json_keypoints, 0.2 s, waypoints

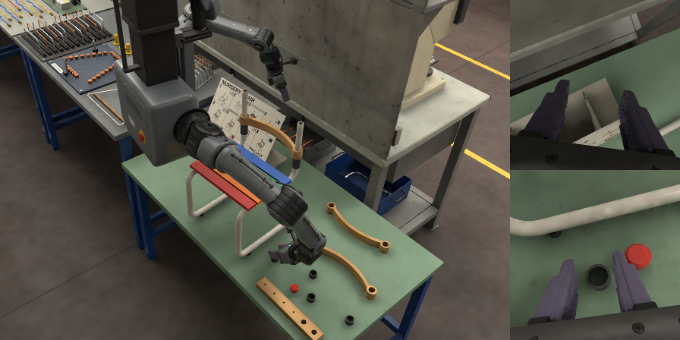R 257 -379 55, -10 74 -67, 99 14 0, 40. L 640 155 324, 33 -16 -93, -41 -91 1, 55. Base. Camera -540 -1407 1593, 42 63 -66, 85 -53 3
{"right": {"points": [269.9, -468.1, 134.5, 227.9, -383.7, 54.5, 286.9, -375.1, 54.8]}, "left": {"points": [599.6, 174.0, 435.5, 624.4, 120.4, 324.6, 654.8, 188.7, 323.6]}, "base": [0.0, 0.0, 0.000]}

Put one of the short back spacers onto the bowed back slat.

{"right": {"points": [269.9, -468.1, 133.5, 227.9, -383.7, 53.5, 286.9, -375.1, 53.7]}, "left": {"points": [599.6, 174.0, 435.4, 624.3, 120.5, 324.5, 654.7, 188.7, 323.4]}, "base": [0.1, -0.1, 0.000]}
